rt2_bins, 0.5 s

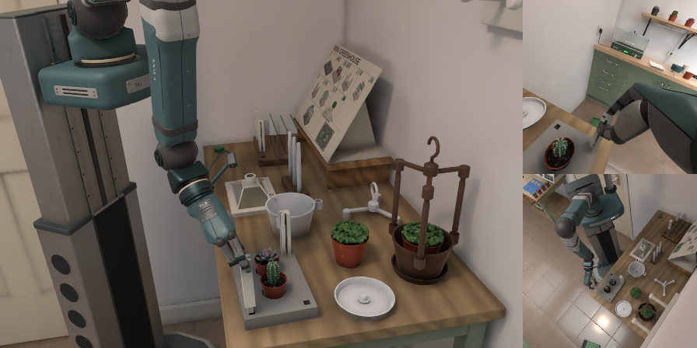R 458 -194 148, 37 17 -91, 55 -83 6, 7, tips 16 30 124, 16 61 126, 7 45 64. Base. Camera 777 -799 652, -37 82 -43, 92 39 -5

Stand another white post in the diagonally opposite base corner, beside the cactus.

0 130 129 118 128 126 128 255 128 128 128 128 128 128 128 128 128 128 128 128
